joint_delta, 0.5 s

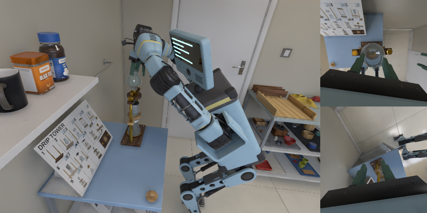R joints 166 48 -99 95 -60 109 -27, 478 -277 351, 0 -1 -100, -97 22 0, 41. L joints 165 -2 -82 54 110 -107 47, 519 -40 446, 22 -6 -97, -25 -97 0, 50. Torso joints 272. Base. Camera 324 891 754, 4 -88 -48, -99 -8 7

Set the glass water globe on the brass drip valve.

L491509501526498509515485
